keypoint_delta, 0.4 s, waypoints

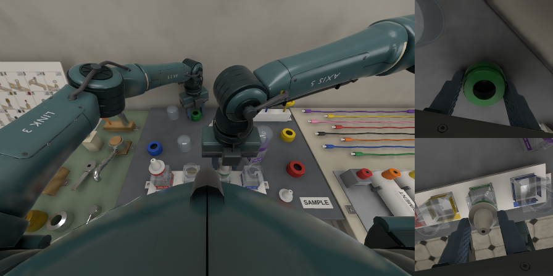R 44 335 177, 0 100 0, 100 0 0, 37. L -53 462 497, 0 100 0, 87 0 49, 54. Base. Head 0 52. Camera 480, 0 79 62, 100 0 0

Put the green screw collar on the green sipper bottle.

R500485500 L500500500492500496507500504 E499500
